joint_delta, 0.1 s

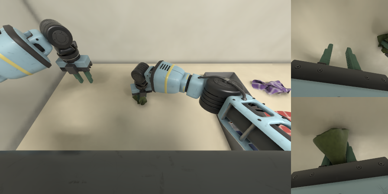R joints 94 2 -90 62 73 -79 49, 545 24 817, 4 2 -100, 23 -97 -1, 26. L joints 102 48 -74 94 83 -99 45, 531 287 984, 1 0 -100, 1 -100 0, 36. Torso joints 445. Base. Head 0 54. Camera 164 0 1349, 59 0 -81, 0 -100 0

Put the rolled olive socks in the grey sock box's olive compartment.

R521518516536509472511498 L500500500501500500500500 B500500500
